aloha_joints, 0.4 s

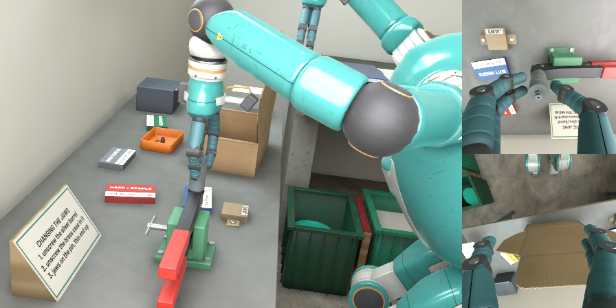R joints 153 63 -75 113 129 -99 -2, 364 -76 279, 0 0 -100, 0 100 0, 126, tips 0 -75 146, 12 74 147, -12 74 147. L joints 78 97 -28 103 101 -104 -54, 473 408 138, 0 0 -100, -7 100 0, 34, tips 0 26 146, 12 -25 146, -12 -25 147. Torso joints 320. Base. Camera 261 1222 480, 18 -92 -35, -97 -23 10
[1.358, 1.692, -0.482, 1.799, 1.761, -1.810, -0.947, 0.27, 0.000, 0.026, 0.146, 0.012, -0.025, 0.146, -0.012, -0.025, 0.147, 2.664, 1.094, -1.303, 1.970, 2.256, -1.723, -0.033, 1.00, 0.000, -0.075, 0.146, 0.012, 0.074, 0.147, -0.012, 0.074, 0.147, 0.320, 0.000, 0.000, 0.000]

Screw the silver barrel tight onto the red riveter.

[1.376, 1.715, -0.511, 1.809, 1.779, -1.787, -0.040, 0.27, 0.000, 0.026, 0.145, 0.012, -0.025, 0.146, -0.012, -0.025, 0.147, 2.666, 1.094, -1.302, 1.969, 2.257, -1.724, -0.033, 1.00, 0.000, -0.075, 0.146, 0.012, 0.074, 0.147, -0.012, 0.074, 0.147, 0.319, 0.000, 0.000, 0.000]
